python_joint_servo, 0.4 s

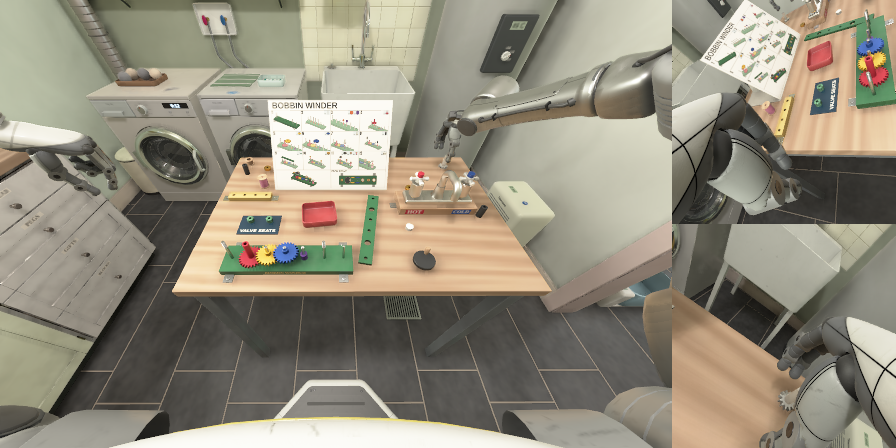R joints 102 56 -125 76 94 -27 45, 833 -369 102, 0 0 -100, 100 0 0, 69, tips 12 8 134, 26 93 135, 7 93 135, -11 43 71. L joints 20 101 -9 102 128 -68 -42, 519 509 202, 0 -1 -100, -58 82 -1, 5, tips 16 -36 134, 17 -66 135, 7 -47 80, -11 -44 71. Torso joints 634. Base. Head 0 48. Camera 135 1 511, 67 0 -75, 0 -100 0
right.servo_j([1.776, 0.978, -2.174, 1.318, 1.646, -0.472, 0.793])
right.gripper.move(0.069)
right.move_thumb(0.012, 0.008, 0.134)
right.move_index(0.026, 0.093, 0.135)
right.move_middle(0.007, 0.093, 0.135)
right.move_ring(-0.011, 0.043, 0.071)
left.servo_j([0.344, 1.767, -0.160, 1.783, 2.228, -1.189, -0.735])
left.gripper.move(0.005)
left.move_thumb(0.016, -0.036, 0.134)
left.move_index(0.017, -0.066, 0.135)
left.move_middle(0.007, -0.047, 0.080)
left.move_ring(-0.011, -0.044, 0.071)
torso.move(0.634)
base.move(0.000, 0.000, 0.000)
head.move(-0.001, 0.838)

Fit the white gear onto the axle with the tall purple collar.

right.servo_j([1.751, 0.978, -2.157, 1.319, 1.601, -0.466, 0.820])
right.move_middle(0.008, 0.094, 0.135)
right.move_ring(-0.011, 0.044, 0.071)
left.servo_j([0.345, 1.766, -0.161, 1.783, 2.227, -1.190, -0.734])
head.move(-0.002, 0.838)
